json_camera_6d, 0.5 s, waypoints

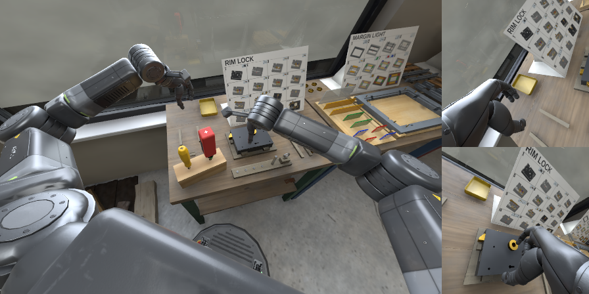R 121 -58 596, 2 58 81, 19 -80 57, 45, tips 16 3 125, 15 84 119, 6 43 74, -10 41 66, -22 39 59. L -144 -187 612, 3 58 81, -35 77 -54, 46, tips 15 -17 124, 23 -77 125, 6 -77 126, -10 -40 66, -22 -39 59. Base. Head 21 51. Camera 559, -2 -58 -81
{"right": {"position": [0.121, -0.058, 0.596], "rotation": [-0.981, -0.143, 0.129, 0.191, -0.802, 0.565], "gripper": 0.045, "thumb": [0.016, 0.003, 0.125], "index": [0.015, 0.084, 0.119], "middle": [0.006, 0.043, 0.074], "ring": [-0.010, 0.041, 0.066], "little": [-0.022, 0.039, 0.059]}, "left": {"position": [-0.144, -0.187, 0.612], "rotation": [0.936, 0.273, -0.223, -0.351, 0.768, -0.535], "gripper": 0.046, "thumb": [0.015, -0.017, 0.124], "index": [0.023, -0.077, 0.125], "middle": [0.006, -0.077, 0.126], "ring": [-0.010, -0.040, 0.066], "little": [-0.022, -0.039, 0.059]}, "base": [0.000, 0.000, 0.000], "head": [0.366, 0.886]}

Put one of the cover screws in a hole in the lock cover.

{"right": {"position": [0.080, 0.045, 0.563], "rotation": [-0.989, 0.130, -0.063, -0.142, -0.801, 0.581], "gripper": 0.018, "thumb": [0.017, 0.023, 0.107], "index": [0.017, 0.066, 0.108], "middle": [0.006, 0.043, 0.074], "ring": [-0.010, 0.041, 0.065], "little": [-0.021, 0.039, 0.059]}, "left": {"position": [-0.144, -0.187, 0.612], "rotation": [0.936, 0.273, -0.223, -0.351, 0.768, -0.536], "gripper": 0.046, "thumb": [0.015, -0.016, 0.124], "index": [0.023, -0.077, 0.125], "middle": [0.006, -0.077, 0.126], "ring": [-0.010, -0.041, 0.066], "little": [-0.021, -0.040, 0.059]}, "base": [0.000, 0.000, -0.001], "head": [0.365, 0.886]}
